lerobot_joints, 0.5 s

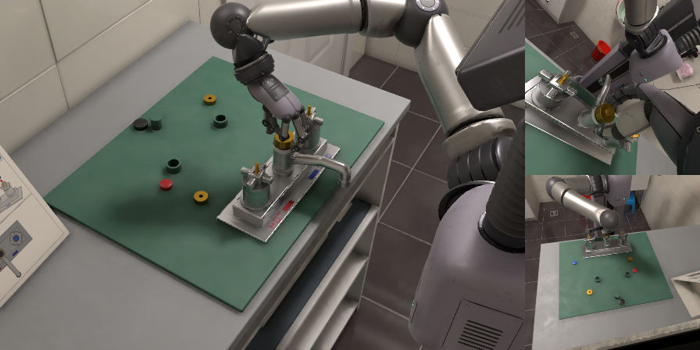R joints 127 50 59 91 -36 -110 -122, 399 -195 122, 0 0 -100, -95 32 0, 44, tips 12 11 104, 20 67 105, 5 67 105, -8 34 55. Torso joints 611. Camera 148 544 815, 26 -66 -71, -93 -37 1
{"j1.pos": 127.3, "j2.pos": 49.6, "j3.pos": 58.9, "j4.pos": 90.6, "j5.pos": -36.2, "j6.pos": -110.4, "j7.pos": -121.8, "grip.pos": 54, "thumb_x.pos": 12.4, "thumb_y.pos": 10.8, "thumb_z.pos": 104.4, "index_x.pos": 19.6, "index_y.pos": 67.4, "index_z.pos": 105.2, "middle_x.pos": 5.1, "middle_y.pos": 67.0, "middle_z.pos": 105.3, "ring_x.pos": -8.4, "ring_y.pos": 33.7, "ring_z.pos": 55.1, "t1.pos": 611.1}

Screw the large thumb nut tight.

{"j1.pos": 127.4, "j2.pos": 49.7, "j3.pos": 58.9, "j4.pos": 90.8, "j5.pos": -36.0, "j6.pos": -110.1, "j7.pos": -121.3, "grip.pos": 37, "thumb_x.pos": 12.4, "thumb_y.pos": 16.4, "thumb_z.pos": 104.4, "index_x.pos": 19.6, "index_y.pos": 64.7, "index_z.pos": 105.3, "middle_x.pos": 5.1, "middle_y.pos": 64.4, "middle_z.pos": 105.3, "ring_x.pos": -8.4, "ring_y.pos": 33.7, "ring_z.pos": 55.3, "t1.pos": 611.2}
